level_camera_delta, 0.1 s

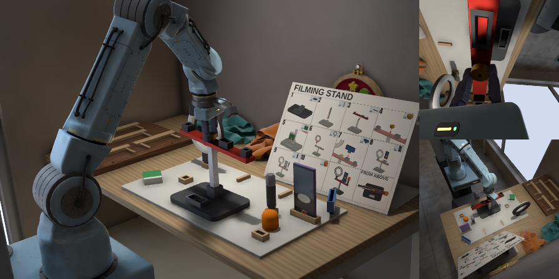R -41 533 1525, 0 100 0, -52 0 -85, 28. Base. Camera 738, -2 33 94, 100 7 0

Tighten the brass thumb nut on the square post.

R497500505500550500472 B500500500
